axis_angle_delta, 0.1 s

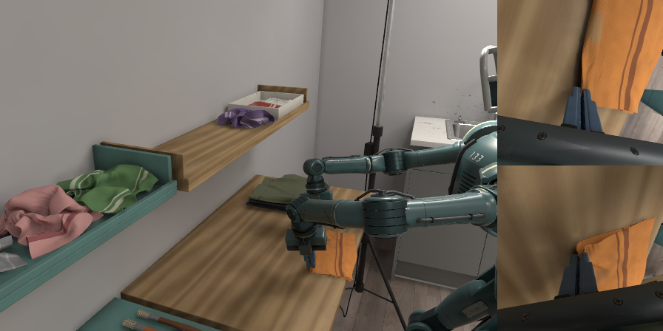R 545 -56 825, -22 24 -95, -97 -16 18, 2. L 507 181 825, -12 -29 -95, -97 -16 17, 3. Base. Camera 249 1229 1509, 38 -86 -33, -91 -41 1

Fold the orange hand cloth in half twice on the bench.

right position: 0.1 0.1 0.3; rotation: 0.08 0.57 0.82 0.1; gripper: 1.5
left position: 0.0 0.0 0.0; gripper: 0.5
base: 0.0 0.0 0.0
